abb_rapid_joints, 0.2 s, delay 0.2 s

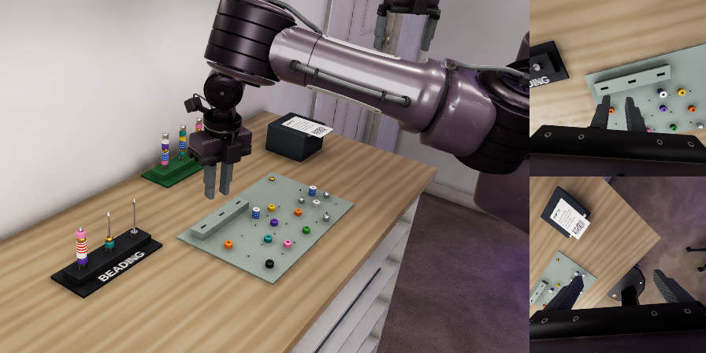R joints 138 24 -136 78 -80 47 155, 555 -230 1209, 0 0 -100, -43 -91 0, 110. L joints 105 44 -119 88 -72 11 132, 533 278 977, 0 0 -100, -1 -100 0, 23. Torso joints 790. Base. Camera -205 831 1509, 65 -59 -47, -62 -77 11
T_ROB_R: MoveAbsJ [138.4,23.5,-136.0,77.8,-79.8,46.6,155.5], vmax, fine, tool0;
T_ROB_R: g_MoveTo 110.0;
T_ROB_L: MoveAbsJ [105.3,44.4,-118.7,87.6,-72.3,11.4,131.8], vmax, fine, tool0;
T_ROB_L: g_MoveTo 23.1;
Set_torso [790.1];
Set_base [0.0,0.0,0.0];

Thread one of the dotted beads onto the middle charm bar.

T_ROB_R: MoveAbsJ [138.5,23.5,-136.0,77.8,-79.8,46.7,155.4], vmax, fine, tool0;
T_ROB_L: MoveAbsJ [102.3,33.9,-118.6,88.6,-68.7,10.5,131.1], vmax, fine, tool0;
Set_base [0.0,-0.1,0.0];
